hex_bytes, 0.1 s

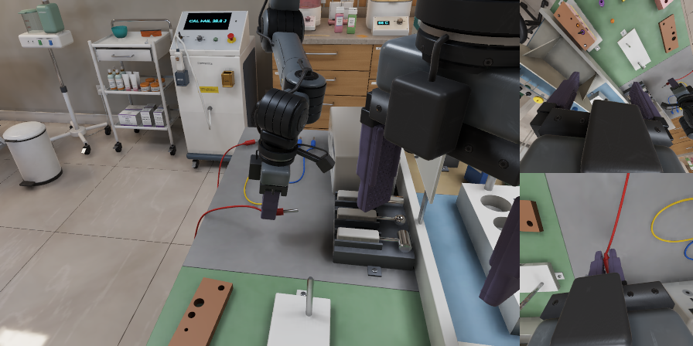R -1 467 577, -14 99 3, 5 -2 100, 13. L 111 181 196, 0 100 0, -51 0 86, 94. Base. Camera 540, -2 55 83, 100 4 0

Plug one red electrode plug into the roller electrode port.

72377D81D7FB83F860FFF800800800800800800000800800800
